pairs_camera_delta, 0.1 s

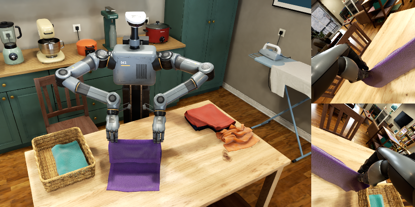R -222 197 1422, -4 88 47, 0 47 -88, 0, tips 16 36 125, 24 52 125, 6 52 125, -13 47 121. L 2 203 1430, -3 88 47, 0 -47 88, 0, tips 15 -37 124, 24 -52 125, 6 -52 124, -13 -48 121. Base. Camera 1915, 3 -85 -53

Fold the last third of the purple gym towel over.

R: position x=-1 y=+8 z=+30 rotation rx=+1.5 ry=+0.0 rz=+0.2 thumb thumb_x=+6 thumb_y=+38 thumb_z=-18 index index_x=-2 index_y=-21 index_z=-10 middle middle_x=+0 middle_y=-11 middle_z=-6 ring ring_x=+0 ring_y=+0 ring_z=+0 | L: position x=-1 y=+8 z=+31 rotation rx=+1.1 ry=+0.2 rz=-0.3 thumb thumb_x=+6 thumb_y=-36 thumb_z=-18 index index_x=-2 index_y=+23 index_z=-11 middle middle_x=+0 middle_y=+10 middle_z=-5 ring ring_x=+0 ring_y=-1 ring_z=+0 | base forward=+0 left=+0 turn_left=+0.0
